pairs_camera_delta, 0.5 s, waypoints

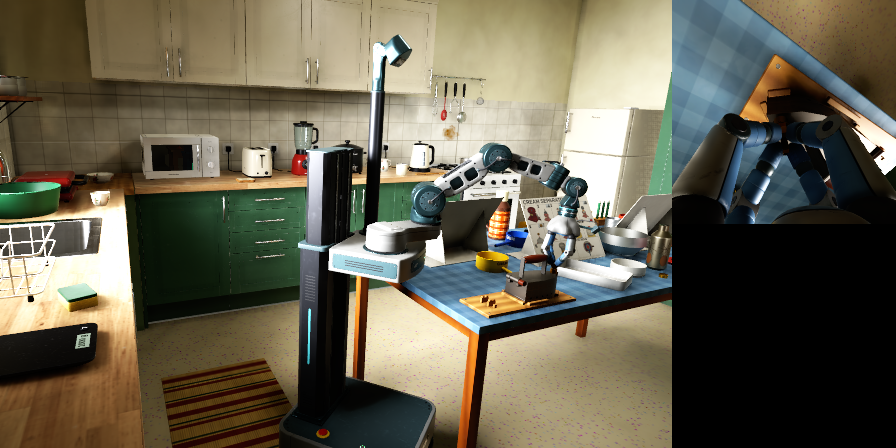R 772 127 1639, -16 97 19, -96 -11 -25, 13, tips 0 -15 156, 15 0 157, 0 17 158, -13 0 156. Base. Camera 633, 3 -97 -24

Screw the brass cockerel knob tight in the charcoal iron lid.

position x=-1 y=+0 z=+1 rotation rx=-2.3 ry=+13.4 rz=+2.7 grip=-13 thumb thumb_x=+0 thumb_y=+8 thumb_z=-4 index index_x=-12 index_y=-1 index_z=-6 middle middle_x=+0 middle_y=-15 middle_z=-8 ring ring_x=+10 ring_y=-1 ring_z=-5 | base forward=+0 left=+0 turn_left=+0.0
